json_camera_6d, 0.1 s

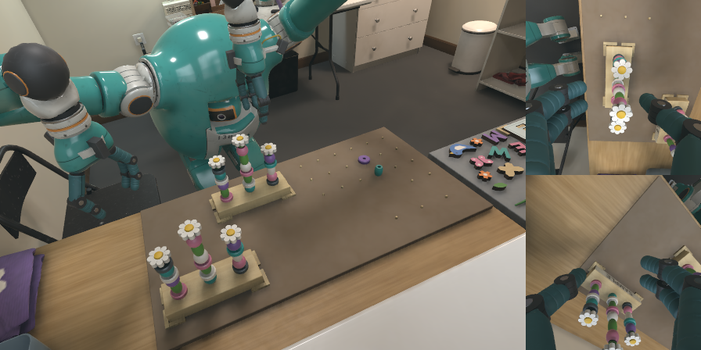R -268 39 566, 12 74 66, 40 -65 65, 60, tips 0 -39 145, 12 38 147, -12 38 146. L -13 -142 676, 12 75 65, 36 57 -74, 58, tips 0 38 145, 12 -37 146, -12 -37 146. Base. Camera 581, -12 -75 -65
{"right": {"position": [-0.268, 0.039, 0.566], "rotation": [-0.910, -0.185, 0.372, 0.398, -0.646, 0.651], "gripper": 0.060, "thumb": [0.000, -0.039, 0.145], "index": [0.012, 0.038, 0.147], "middle": [-0.012, 0.038, 0.146]}, "left": {"position": [-0.013, -0.142, 0.676], "rotation": [0.926, -0.319, 0.201, 0.358, 0.574, -0.736], "gripper": 0.058, "thumb": [0.000, 0.038, 0.145], "index": [0.012, -0.037, 0.146], "middle": [-0.012, -0.037, 0.146]}, "base": [0.000, 0.000, 0.000]}

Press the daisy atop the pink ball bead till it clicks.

{"right": {"position": [-0.267, 0.038, 0.566], "rotation": [-0.910, -0.186, 0.371, 0.398, -0.645, 0.652], "gripper": 0.060, "thumb": [0.000, -0.039, 0.145], "index": [0.012, 0.038, 0.147], "middle": [-0.012, 0.038, 0.147]}, "left": {"position": [0.026, -0.170, 0.693], "rotation": [0.926, -0.322, 0.198, 0.358, 0.578, -0.734], "gripper": 0.060, "thumb": [0.000, 0.039, 0.145], "index": [0.012, -0.038, 0.146], "middle": [-0.012, -0.038, 0.146]}, "base": [0.000, 0.000, 0.000]}
